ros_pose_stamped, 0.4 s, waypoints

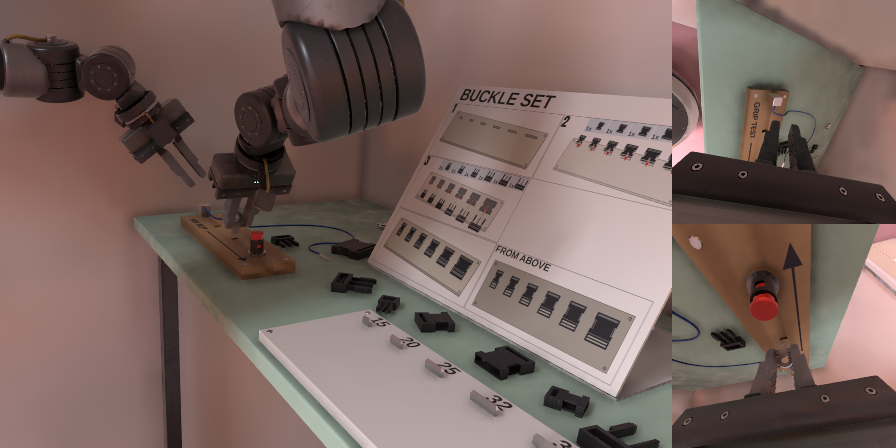R 381 -135 833, 40 43 -81, -73 68 0, 20. L 461 -11 876, 41 -45 -79, 58 -54 61, 14. Base. Camera -436 -539 1064, 93 28 -25, 30 -95 4
right_pose: {position: {x: 0.3805, y: -0.1347, z: 0.8334}, orientation: {x: -0.380, y: 0.872, z: 0.122, w: 0.285}}
right_gripper: {position: 0.0198}
left_pose: {position: {x: 0.4614, y: -0.0112, z: 0.8760}, orientation: {x: 0.871, y: 0.372, z: 0.106, w: 0.303}}
left_gripper: {position: 0.0141}
base: {forward: 0.0000, left: 0.0000, turn_left: 0.000}

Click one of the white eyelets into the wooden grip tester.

right_pose: {position: {x: 0.3799, y: -0.1341, z: 0.8206}, orientation: {x: -0.378, y: 0.874, z: 0.120, w: 0.281}}
right_gripper: {position: 0.0000}
left_pose: {position: {x: 0.4614, y: -0.0112, z: 0.8759}, orientation: {x: 0.871, y: 0.372, z: 0.106, w: 0.303}}
